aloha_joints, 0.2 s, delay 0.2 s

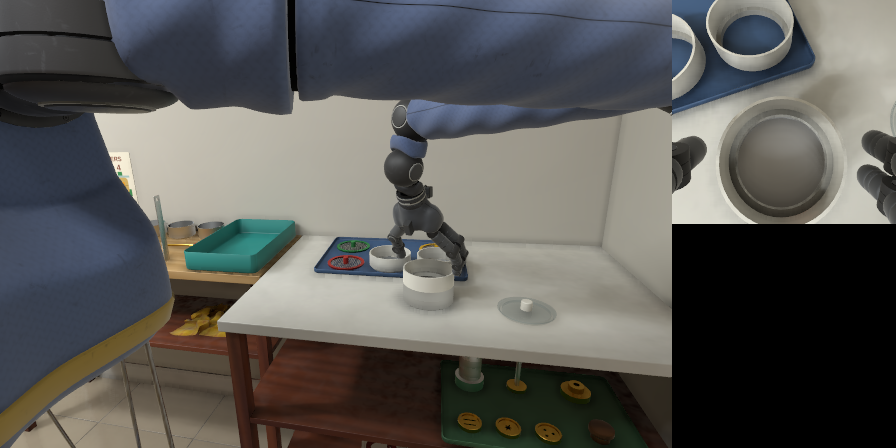R joints 84 60 -96 122 -72 -35 -111, 730 -358 110, 47 -9 -88, -20 -98 0, 125, tips 0 -75 176, 15 72 178, -15 73 178. Torso joints 710. Base. Camera -153 -566 461, 86 43 -28, 44 -90 -4
[1.474, 1.053, -1.678, 2.129, -1.261, -0.618, -1.942, 0.82, 0.000, -0.075, 0.176, 0.015, 0.072, 0.178, -0.015, 0.073, 0.178, 0.710, 0.000, 0.000, 0.000]

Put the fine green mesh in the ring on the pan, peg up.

[1.483, 1.051, -1.673, 2.131, -1.278, -0.607, -1.932, 0.83, 0.000, -0.075, 0.176, 0.015, 0.073, 0.178, -0.015, 0.073, 0.178, 0.710, 0.000, 0.000, 0.000]
